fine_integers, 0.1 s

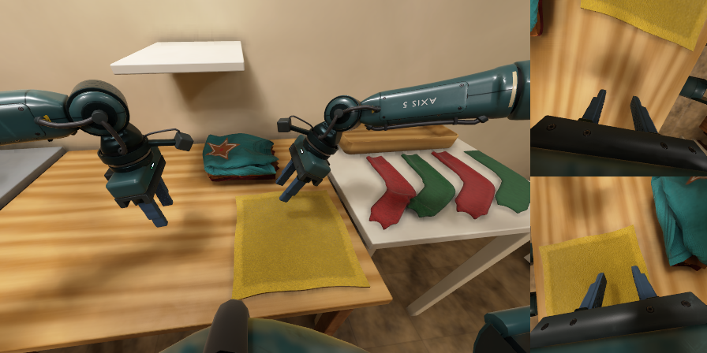R 457 -104 855, 2 50 -87, 100 -4 1, 46. L 405 153 877, -1 -8 -100, -100 -3 1, 44. Base. Head -8 40. Camera 113 -12 1190, 76 -11 -64, -14 -99 0
45703,-10397,85503,-19664,-18982,-5328,4565,40536,15270,87743,22032,-21468,721,4416,0,0,0,-1386,7000

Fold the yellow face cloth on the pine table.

44043,-13109,86146,-20025,-19438,-4634,4565,40175,12712,87125,21793,-21551,934,4416,-4,15,0,-1375,7024
